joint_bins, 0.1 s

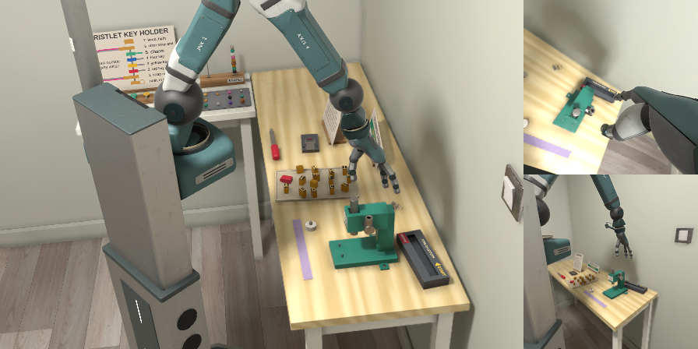R joints 49 23 126 17 0, 337 -298 298, -26 30 -92, 60 -70 -39, 78, tips 16 42 123, 23 122 116, 4 148 108. Torso joints 817. Base. Camera -692 -1199 1275, 52 64 -57, 74 -67 -7

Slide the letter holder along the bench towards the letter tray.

128 129 127 128 128 207 128 128 128 128 128 128 128 128 128 128 132 128 128
